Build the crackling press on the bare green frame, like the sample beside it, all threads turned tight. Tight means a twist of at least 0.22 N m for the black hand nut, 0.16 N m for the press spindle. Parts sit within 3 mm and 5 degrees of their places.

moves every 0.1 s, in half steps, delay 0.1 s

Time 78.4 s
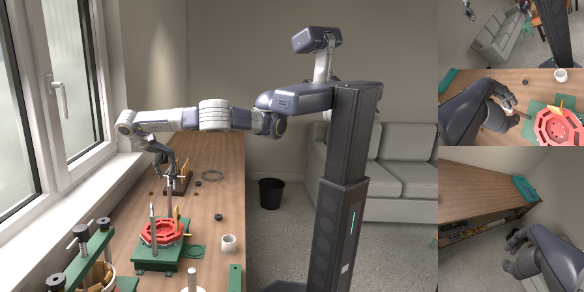C518 R623580664500600500457500590016t515531624i523563626m506562626r490540566l478539559e693576620 L452606503502600501426502432016t515469625i524438626m506438625r490460566l479461560e498545462

L489476540500464500500e509506491
L495476541500464500500e511504490
L496478540500462500500e514502488
L497476542500464500500e514504488
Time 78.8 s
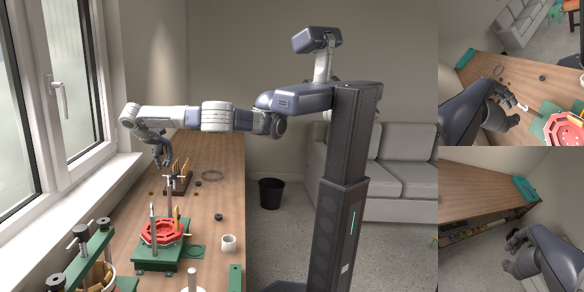C518 R623580664500600500457500590016t515531624i523563626m506562626r490540566l478539559e693576620 L449601512501600501449502414016t515469625i524438626m506438625r490460566l479461560e500545460

L502476542501464502500e515508485
L504476541501464502500e515508485
L508476541500464500500e515508485
L511478542500462500500e517508484
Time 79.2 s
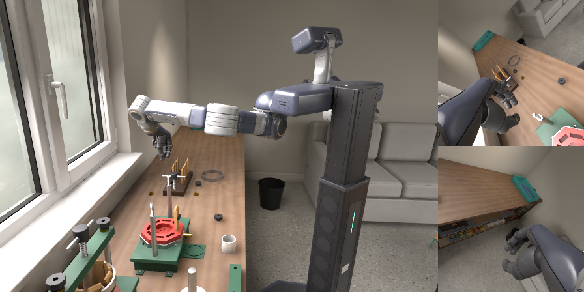C518 R623580664500600500457500590016t515531624i523563626m506562626r490540566l478539559e693576620 L449596522500600501474501403016t515469625i524438626m506438625r490460566l479461560e503546457

L512478541500462500500e514506488
L514478540500464500500e514508488
L517478541500464500500e510506493
L517478541500464500500e503518494
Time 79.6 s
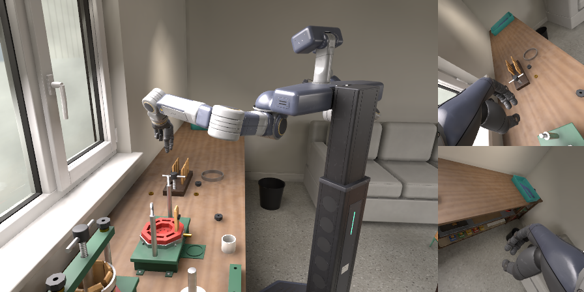C518 R623580664500600500457500590016t515531624i523563626m506562626r490540566l478539559e693576620 L452591532500600501503501400016t515469625i524438626m506438625r490460566l479461560e506547454

L521478539500462500500e501528493
L522478538500462500500e497514499
L524480537500464500500e500496500
L527480538502464499500e497490504
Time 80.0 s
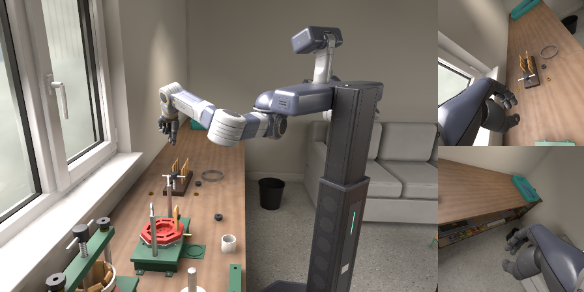C518 R623580664500600500457500590016t515531624i523563626m506562626r490540566l478539559e693576620 L456587541500600500531500405016t515469625i524438626m506438625r490460566l479461560e506551453

L529480537502462499500e492494506
L529482534500462500500e484496513
L531482533500464500500e478494518
L530484532499466498500e473494521
